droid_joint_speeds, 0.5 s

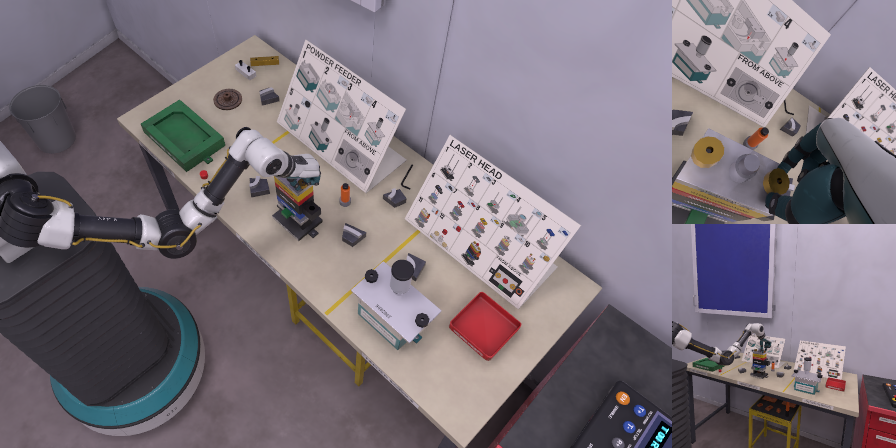R joints 49 23 81 18 -92 2, 614 -402 224, 0 0 -100, 99 -13 0, 10, tips 15 30 125, 15 65 126, 7 44 70, -10 42 62, -21 41 55. Torso joints 390. Base. Camera 12 -1171 1503, 38 40 -84, 73 -69 0

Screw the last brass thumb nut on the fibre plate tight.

[0.00, 0.00, -0.01, 0.00, 0.00, 0.00, 0.85, -0.035, -0.031, 0.008, 0.019, 0.029, 0.008, 0.000, 0.000, 0.000, 0.000, 0.000, 0.000, 0.000, 0.000, 0.000, 0.000, 0.000, 0.000, 0.000]
